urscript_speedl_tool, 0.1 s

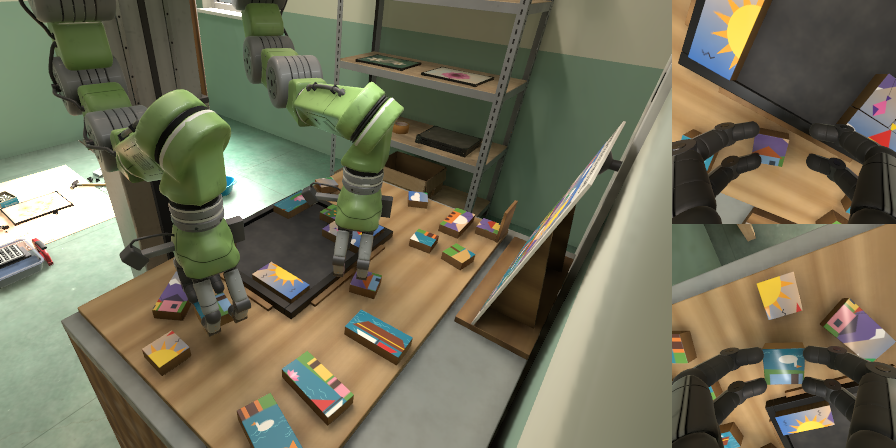R -149 413 396, 1 100 -1, -58 1 82, 38, tips 18 -27 130, 18 27 130, -18 27 130, -18 -26 130. L 52 426 528, -1 100 0, 16 0 99, 48, tips 18 32 130, 18 -32 131, -18 -31 130, -18 32 131. Base. Camera 1323, 3 55 83, 100 -5 0

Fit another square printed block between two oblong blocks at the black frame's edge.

speedl(in_tool([-0.067, 0.211, -0.004, 0.04, -0.02, 1.66]), a=5) # right
rq_move(209) # right
set_thumb([0.000, 0.000, 0.000]) # right
set_index([0.000, 0.000, 0.000]) # right
set_middle([0.000, 0.000, 0.000]) # right
set_ring([0.000, 0.000, 0.000]) # right
speedl(in_tool([-0.280, 0.089, 0.006, -0.06, -0.03, -1.20]), a=5) # left
rq_move(158) # left
set_thumb([0.000, 0.000, 0.000]) # left
set_index([0.000, 0.000, 0.000]) # left
set_middle([0.000, 0.000, 0.000]) # left
set_ring([0.000, 0.000, 0.000]) # left
set_base([0.000, 0.000, 0.00])
